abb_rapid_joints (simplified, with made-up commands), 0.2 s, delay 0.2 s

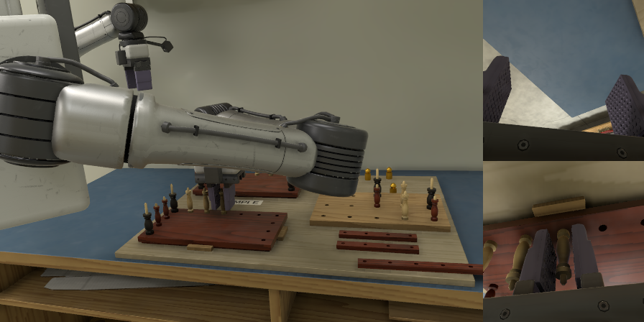R joints 73 15 -89 116 74 -94 55, 369 24 54, 0 0 -100, 71 -71 0, 19. L joints 153 85 -127 129 111 -106 46, 321 404 292, 0 0 -100, 0 -100 0, 94. Torso joints 261. Base. Camera 24 -777 379, 43 86 -26, 88 -46 -8
T_ROB_R: MoveAbsJ [73.3,15.1,-88.9,115.6,74.0,-94.1,54.6], v10, fine, tool0;
T_ROB_R: g_MoveTo 19.2;
T_ROB_L: MoveAbsJ [152.6,84.6,-127.0,129.2,110.5,-106.3,45.7], v10, fine, tool0;
T_ROB_L: g_MoveTo 94.0;
Set_torso [261.1];
Set_base [0.0,0.0,0.0];

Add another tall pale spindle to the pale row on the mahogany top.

T_ROB_R: MoveAbsJ [74.9,15.0,-87.1,116.5,76.3,-95.5,55.3], v100, fine, tool0;
T_ROB_L: MoveAbsJ [152.6,84.6,-127.1,129.2,110.5,-106.2,45.7], v10, fine, tool0;
Set_base [0.1,0.0,0.0];
